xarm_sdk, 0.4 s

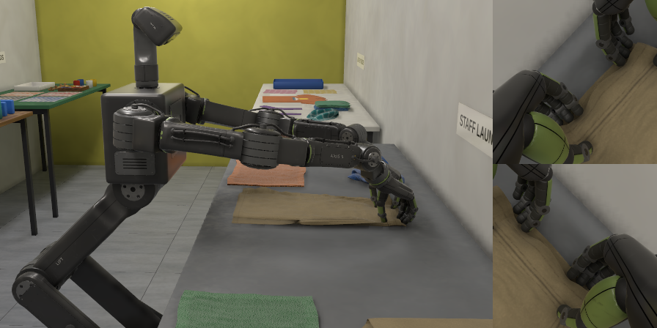R 694 -58 19, 0 15 -99, 93 37 6, 32, tips 14 22 124, 21 70 125, 4 68 126, -12 69 122, -28 70 109. L 693 61 19, 1 -14 -99, -92 38 -6, 32, tips 14 -22 124, 21 -69 126, 4 -68 126, -12 -67 122, -28 -70 109. Base. Camera 435 -1586 539, -9 97 -24, 100 9 -1
right.set_servo_cartesian([694.2, -58.3, 19.2, 176.8, -8.1, 112.0])
right.set_gripper_position(286)
right.move_thumb(14.2, 21.9, 124.3)
right.move_index(20.8, 69.9, 125.3)
right.move_middle(3.8, 68.4, 125.7)
right.move_ring(-12.4, 69.4, 121.6)
right.move_little(-27.7, 69.7, 109.0)
left.set_servo_cartesian([692.6, 61.2, 19.1, -176.3, -7.0, -112.5])
left.set_gripper_position(284)
left.move_thumb(13.9, -21.6, 124.3)
left.move_index(20.9, -69.0, 125.6)
left.move_middle(3.6, -68.3, 125.9)
left.move_ring(-12.5, -67.2, 122.1)
left.move_little(-28.1, -70.3, 109.1)
base.move(0.0, 0.0, 0.0)

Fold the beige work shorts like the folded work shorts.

right.set_servo_cartesian([689.2, -59.2, 13.8, 176.8, -8.1, 111.9])
right.set_gripper_position(175)
right.move_thumb(15.4, 26.8, 124.3)
right.move_index(20.8, 62.7, 125.3)
right.move_middle(3.8, 60.4, 124.8)
right.move_ring(-12.4, 61.7, 121.7)
right.move_little(-27.8, 61.8, 109.0)
left.set_servo_cartesian([687.3, 62.5, 13.7, -176.3, -7.0, -112.5])
left.set_gripper_position(160)
left.move_thumb(15.0, -27.7, 124.2)
left.move_index(21.0, -59.9, 124.8)
left.move_middle(3.6, -59.9, 124.9)
left.move_ring(-12.5, -57.8, 121.9)
left.move_little(-27.4, -62.3, 109.1)
base.move(0.0, 0.1, 0.0)
